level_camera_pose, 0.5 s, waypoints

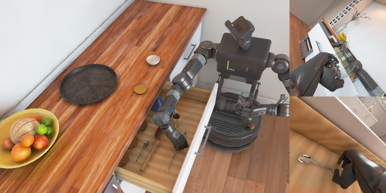R 84 1226 789, -3 100 1, 82 4 -57, 7, tips 18 31 107, 18 63 108, 6 44 75, -10 40 66, -22 39 59. L 441 1062 950, -70 -1 71, 71 0 70, 51, tips 13 -15 123, 21 -86 124, 4 -77 126, -13 -83 121, -30 -87 110. Camera 1254, -6 71 70, 100 9 0
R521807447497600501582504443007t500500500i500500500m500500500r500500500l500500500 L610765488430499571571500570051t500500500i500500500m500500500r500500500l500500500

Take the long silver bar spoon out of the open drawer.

R521808450497600501589503454008l501500500 L610765488430500571571500570036t507450482i499524498m501523493r501506500l504499499
